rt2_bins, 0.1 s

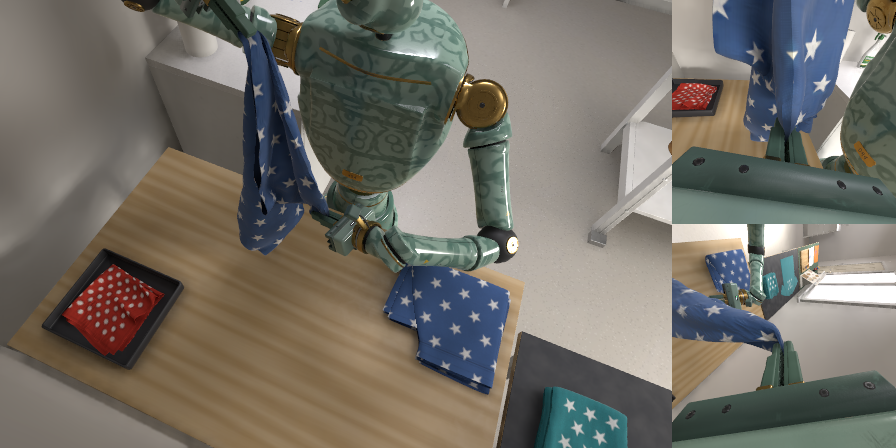R 357 -137 689, 28 82 -49, -8 53 84, 3. L 372 -5 281, -25 -90 -35, -96 29 -6, 3. Base. Camera 828 185 1090, -48 -15 -86, -39 92 5

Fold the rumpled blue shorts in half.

0 128 121 128 128 130 119 249 128 138 137 135 120 133 255 128 128 128
